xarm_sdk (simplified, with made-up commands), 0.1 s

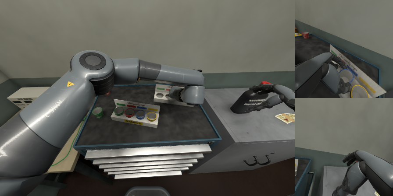R 453 -480 157, 52 18 -84, 80 -45 40, 88, tips 16 -6 123, 28 99 124, 6 99 125, -17 98 121. L 587 -196 66, 50 -48 -72, -60 -79 11, 25, tips 17 -17 123, 26 -73 125, 6 -44 67, -13 -42 60. Camera 133 0 464, 73 0 -69, 0 -100 0
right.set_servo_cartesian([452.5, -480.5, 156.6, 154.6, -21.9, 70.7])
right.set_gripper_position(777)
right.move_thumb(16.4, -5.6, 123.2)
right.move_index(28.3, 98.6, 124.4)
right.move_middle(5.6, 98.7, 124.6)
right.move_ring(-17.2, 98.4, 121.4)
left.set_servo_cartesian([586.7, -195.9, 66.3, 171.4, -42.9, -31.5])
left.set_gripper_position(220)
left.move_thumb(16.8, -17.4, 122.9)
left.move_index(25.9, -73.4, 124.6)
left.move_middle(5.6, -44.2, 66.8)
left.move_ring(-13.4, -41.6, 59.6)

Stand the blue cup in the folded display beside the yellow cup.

right.set_servo_cartesian([452.4, -480.7, 156.5, 154.6, -22.0, 70.8])
right.set_gripper_position(778)
right.move_thumb(16.6, -5.5, 123.2)
right.move_index(28.7, 98.8, 124.4)
right.move_middle(5.6, 99.2, 124.5)
right.move_ring(-17.7, 98.5, 121.4)
left.set_servo_cartesian([586.8, -196.2, 55.2, 171.3, -43.0, -31.4])
left.set_gripper_position(87)
left.move_thumb(17.6, -21.5, 122.5)
left.move_index(26.1, -69.2, 124.0)
left.move_middle(5.6, -44.2, 66.7)
left.move_ring(-13.2, -41.7, 59.5)
